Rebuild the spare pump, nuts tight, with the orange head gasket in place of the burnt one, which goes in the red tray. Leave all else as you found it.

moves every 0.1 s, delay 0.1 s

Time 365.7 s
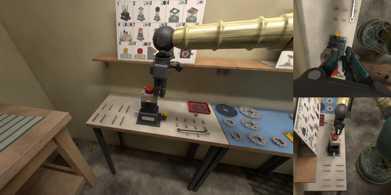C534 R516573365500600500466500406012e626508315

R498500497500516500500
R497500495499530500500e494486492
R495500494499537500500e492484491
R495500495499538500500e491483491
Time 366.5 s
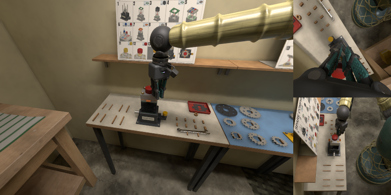C534 R514573362500600500407500463012e620495309

hold
hold
R500500499
R500500498500500500510
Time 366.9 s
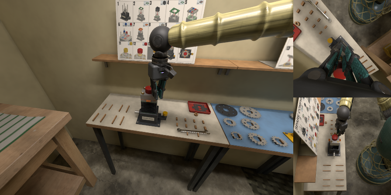C534 R513573362500600500406500465012e620495309

R500500498500500500507
R500500499
hold
R500500501500497500500
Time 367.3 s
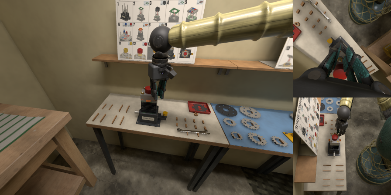C534 R514573362500600500406500465019e620495308

R502500502500484500500
R504500504500470500500e510517510
R505500505500463500500e511521512
R505500506500461500500e510520511
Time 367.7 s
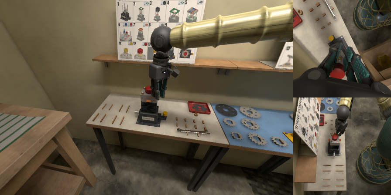C534 R515573363500600500426500433019e623501312

R504500505500461499500e508519511
R503500504501465499500e507517510
R501500503500478500500
R500500501500492500481
